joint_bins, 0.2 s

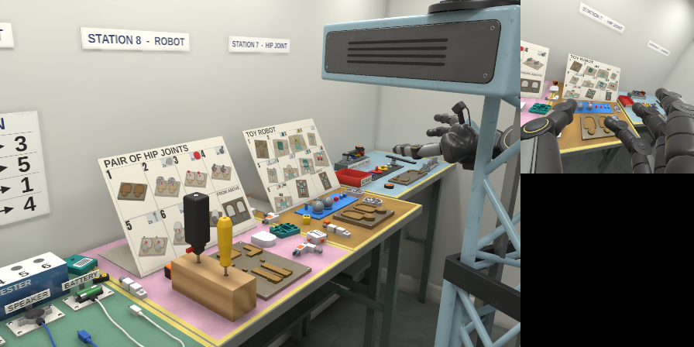R joints 80 76 7 138 -75 -84 39, 423 -251 300, 99 4 -12, 7 -96 28, 97, tips 0 -65 179, 30 90 178, 0 55 180, -30 5 178. Torso joints 820. Camera -384 599 510, 87 -42 -27, -43 -90 1

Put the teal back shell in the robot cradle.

114 116 128 126 122 146 146 141 128 133 127 128 128 128 128 127 128 128 121 124 128
